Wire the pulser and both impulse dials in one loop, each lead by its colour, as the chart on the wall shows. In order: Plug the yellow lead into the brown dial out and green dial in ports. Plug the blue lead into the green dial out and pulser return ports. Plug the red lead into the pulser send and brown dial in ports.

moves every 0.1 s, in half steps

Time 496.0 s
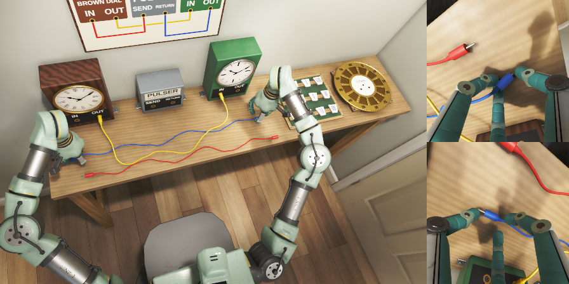C563 R581739400496600499405495469038t500461647i518510647m482511647e612699339 L420743346503600501405503468020t500538647i507497647m493497647e408705278

Lt500503499i500499500
Lt500503499
R499500496 Lt500502500
R499508496 Lt500501500m501499499
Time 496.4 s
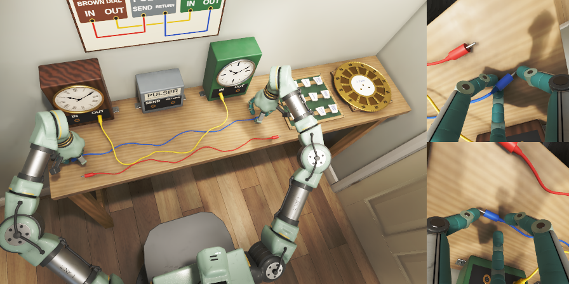C563 R581739400496600499405496469038t500461647i518510647m482511647e612699339 L420743346504600501405504468022t500541646i508496647m493496647e408705278

R499520496 Lt500498501i498500499
R498526498 Lt500496502
R500526498
R500516498 Lt500495502i499500500
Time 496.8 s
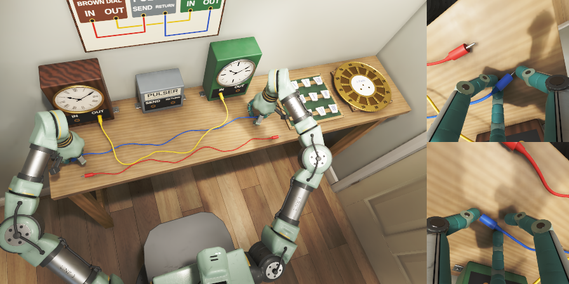C563 R581743400496600499405496469038t500461646i518510647m482511647e614701339 L420743346503600501405503468021t500539647i507496647m493496646e408705278

Lt500495501
Lt500496499i500501500
Rt500500501 Lt500498498i500501500
Lt500503497m500501500
